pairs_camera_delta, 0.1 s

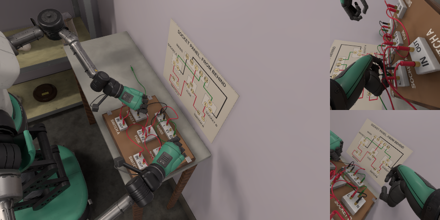R 27 139 802, 26 10 96, 54 -84 -6, 5, tips 17 32 106, 18 62 108, 6 44 75, -10 40 66, -21 39 59. L -91 -15 1009, 43 14 89, -75 -50 44, 0, tips 16 -38 106, 21 -55 109, 7 -45 63, -10 -43 56, -22 -42 51. Base. Camera 900, 10 -57 -82

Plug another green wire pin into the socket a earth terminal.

R: position x=+0 y=+0 z=+0 grip=-1 thumb thumb_x=+0 thumb_y=+0 thumb_z=+0 index index_x=+0 index_y=+0 index_z=+0 middle middle_x=+0 middle_y=+1 middle_z=+0 ring ring_x=+0 ring_y=+0 ring_z=+0 little little_x=-1 little_y=+0 little_z=+0 | L: position x=-2 y=+5 z=+9 rotation rx=+0.1 ry=-0.1 rz=+0.0 thumb thumb_x=+3 thumb_y=-12 thumb_z=-7 index index_x=+0 index_y=+12 index_z=-7 middle middle_x=+0 middle_y=+0 middle_z=+0 ring ring_x=+0 ring_y=+1 ring_z=+0 little little_x=+0 little_y=+0 little_z=+0 | base forward=+0 left=+0 turn_left=+0.0
